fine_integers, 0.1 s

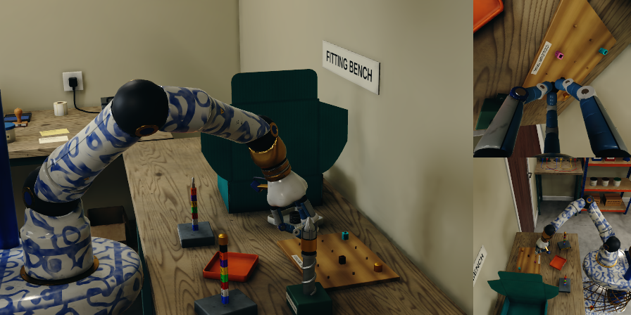R 585 -17 941, 39 2 -92, 92 5 39, 8, tips 0 -8 147, 13 7 149, -12 7 148. Base. Camera 179 -1390 1554, 18 94 -30, 98 -19 -3
58463,-1699,94068,19489,20544,4152,836,0,-836,14668,1253,663,14859,-1232,666,14805,0,0,0

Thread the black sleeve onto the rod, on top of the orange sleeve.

55837,1132,97962,19510,20412,4287,0,0,-812,14660,937,595,14722,-862,595,14697,5,5,1
